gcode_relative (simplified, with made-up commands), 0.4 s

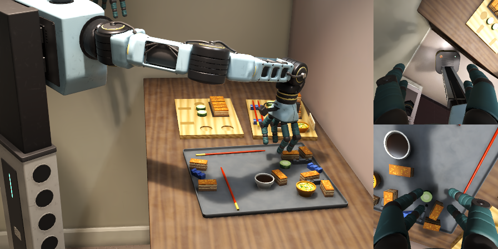R 443 -508 70, -10 2 -99, 15 99 1, 45, tips 19 -31 131, 19 31 131, -19 31 131, -19 -30 131. L 348 217 336, 0 0 -100, 0 -100 0, 112, tips 19 66 131, 19 -66 131, -19 -66 131, -19 66 131. Base. Camera -676 -1403 789, 59 69 -43, 76 -65 2

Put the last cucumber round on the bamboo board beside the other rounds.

T1 G91 G1 X-4.9 Y-14.7 Z-6.6 A0.0 B-0.7 C3.8 S45.4
